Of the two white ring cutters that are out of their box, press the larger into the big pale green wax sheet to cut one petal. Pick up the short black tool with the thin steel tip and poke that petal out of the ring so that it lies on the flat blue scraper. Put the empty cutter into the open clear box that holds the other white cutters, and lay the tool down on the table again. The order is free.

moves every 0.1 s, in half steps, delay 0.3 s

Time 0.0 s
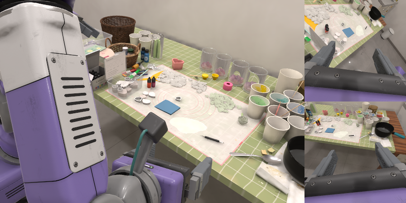C535 R515582321550540577587481454094e463507324 L447589484584548475493464407094e366510454

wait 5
Re507500503
hold
hold
hold
Re508502506
hold
hold
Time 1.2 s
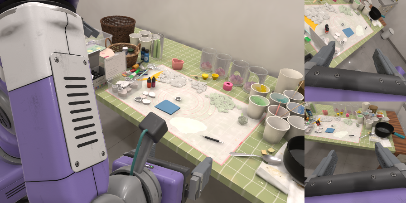C535 R515582321550540577587481454094e464507325 L447589484584548475493464407094e366510454

Re510502507
hold
Re516504509
Re521504512
Re525506513
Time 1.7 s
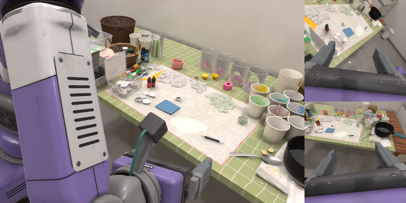C535 R515582321550540577586481453094e466507326 L447589484584548475493464407094e366510454

Re530510516
Re540514522
Re551520527
Re561528531
R499502502500500500460e562534532 L500500500500500500460
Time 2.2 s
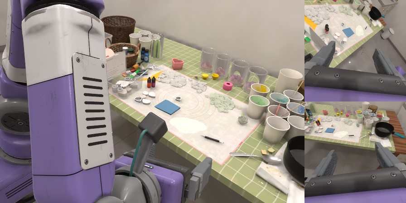C535 R515582321550540577587481454094e472509329 L447589484584548475493464407094e366510454

R502504510496500498460e529514524 L508508497503500503460
R506506520492498494460e486486516 L518520493506498507460
R509510539483496490500 L534538487508498512500
R513516554475496487500 L547554482512496518460
R519520565471494487500e507496588 L559568480514494522473
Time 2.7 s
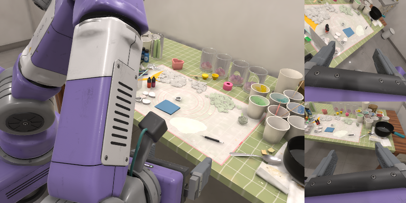C535 R516583321550541576586480454094e484514337 L448590484584549476494465407094e366510454

R522522569467492485500 L564572480517496525500
R519522570467492485460 L562576479517496527500
R519524570467492485460 L561576481517494525500
R519524570466490487472 L560578483517494525500
R520526568466488487500 L559578485517496525500
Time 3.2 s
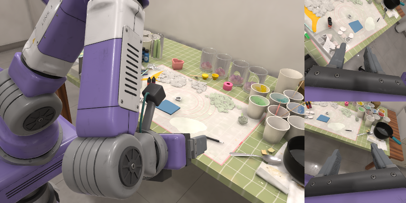C535 R520587336552552567585460466067e483512357 L461605479574565485502475403043e376512458

R521528566466488487500 L556576487517496525500
R521528566467488490500 L552574490515496524500
R521528566466488492500e458550604 L541558492511496520500
R522530564466486492500e454556600 L528538495508498512500
R522532564466486494500 L513520499506498507500
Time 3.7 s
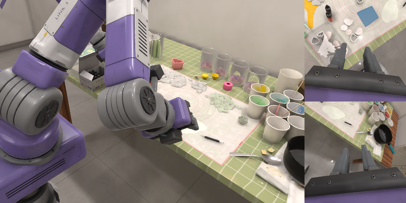C535 R525594355554565553580441490026e480519388 L478627475556583499510492401043e401520459

R522532564466486494500
R523534562467484494500 L501500498
R523534561467484496500 L500500500
R524536559467484496500e451566553
R524538559467482496500e456568546
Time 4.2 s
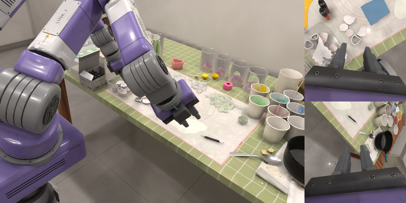C535 R531603374553576537575437521026e466534414 L485637473547588506512500401043e418524450

R524540559468482499500e462566536
R527540558467482501500e467562529
R526540555467482501500e475560522
R526542555468482503500e484558517
R527544553470482504500e493556512
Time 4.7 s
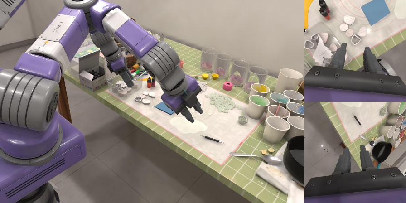C535 R538613390551584520567447552026e453552428 L485637474547588506512500401043e418524451

R528546552470480504500
R527546547469480506500
R527548547468480508500
R528548545470480509500e520552500
R527548543473482508500
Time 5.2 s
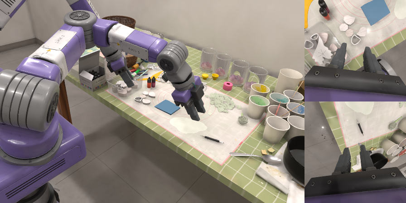C535 R546625405546589501557469576026e449568432 L485637473547588506512500401043e418524450

R522540534477484507500
R514528522484488506500
R509512510e510500498
hold
R501500503500500500500
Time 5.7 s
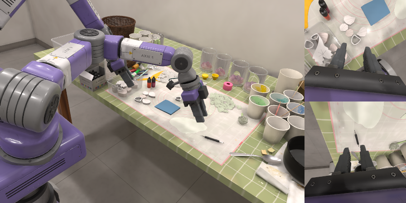C535 R553638417540590484543497590026e455580432 L485637474547588506512500401043e418524451

hold
hold
R504512495 L506512501
R512526492 L515528500
R522546490e526504492 L528550501500498500500
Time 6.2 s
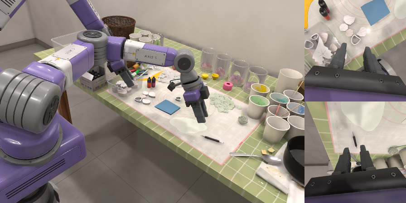C535 R554640419540590482541500591026e456581431 L485637473547588506512500401043e418524450

R530560487e533510489 L537564501
R530560487 L539566502500498500500
R524554486 L532560501500498500500
R517536492 L523540502
R511522496 L514526502
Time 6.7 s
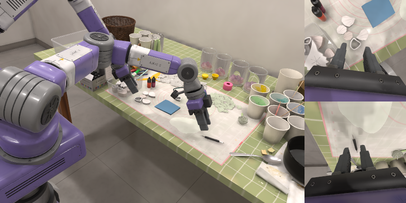C535 R559649417540590482541500591026e462582430 L490647474546588506513500401043e423533456

R505510498 L508512501
Re503496499 L504504500
hold
R499500502
hold
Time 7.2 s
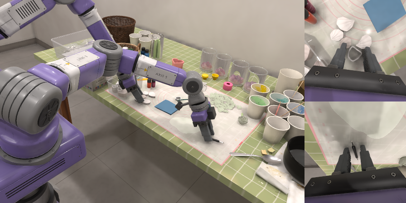C535 R563658414540590482541500591026e467587427 L496657474546588507514500401043e428543458

R500500500500500500474 L500500500500500500460
L500500500500500500460
L499500502500500500460
L500500500500500500462
L500500500
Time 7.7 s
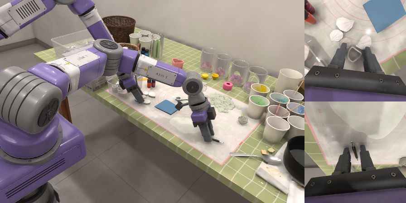C535 R563658414540590482541500591026e467586427 L496657474546588507514500401043e428543459

hold
hold
hold
R500500500500500500509 L500500500500500500509
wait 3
R500490500 L500492500
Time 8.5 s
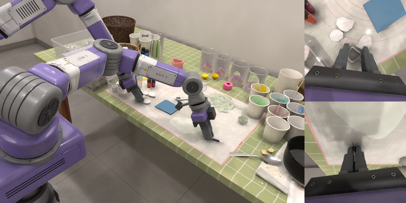C535 R563658414540590482541500591008e467586427 L496657474546588507514500401033e428543459

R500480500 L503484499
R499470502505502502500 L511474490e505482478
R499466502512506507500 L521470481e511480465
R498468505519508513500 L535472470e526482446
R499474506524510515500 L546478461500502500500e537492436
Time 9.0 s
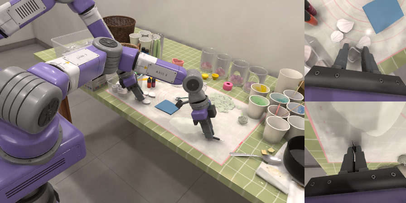C535 R563655415540590483541499591008e467585428 L496655474546588507514500401034e429542457

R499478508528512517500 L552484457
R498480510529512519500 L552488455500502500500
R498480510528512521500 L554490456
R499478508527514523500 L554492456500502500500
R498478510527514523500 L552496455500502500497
